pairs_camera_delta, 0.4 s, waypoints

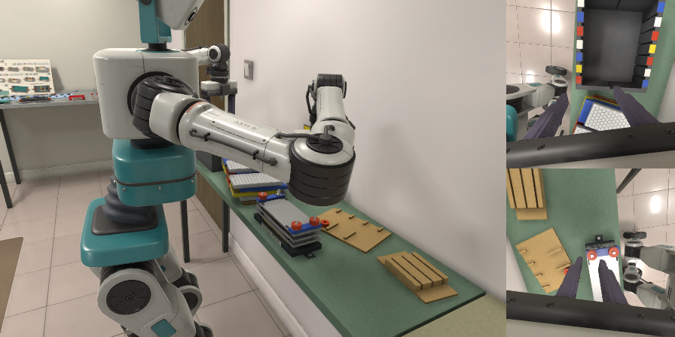R 155 72 806, -2 93 37, -99 4 -15, 32. L -125 -160 1260, -3 93 37, 77 -22 60, 91. Base. Camera 500, 2 -93 -37

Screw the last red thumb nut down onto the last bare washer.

R: position x=+10 y=-14 z=+13 rotation rx=+0.8 ry=-39.3 rz=-15.1 | L: position x=-1 y=+0 z=+0 rotation rx=-0.3 ry=+0.3 rz=+0.0 | base forward=+0 left=+0 turn_left=+0.0
